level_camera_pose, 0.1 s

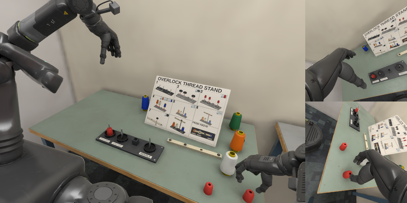R 343 513 362, 0 100 0, -67 -1 74, 42, tips 15 18 124, 24 75 125, 6 75 126, -10 40 66, -21 39 60. L -164 153 652, 0 100 0, -32 0 -95, 96, tips 15 12 123, 21 -106 124, 4 -106 125, -13 -107 122, -28 -104 102. Base. Camera 1333, 1 47 88, 100 -1 0
R586628341500600500433499574042t500500500i500500500m500500500r500500500l500500500 L459538413500600500468500405096t500500500i500500500m500500500r500500500l500500500 B500500500

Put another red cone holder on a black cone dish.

R589630339499600500434500575043m500499500
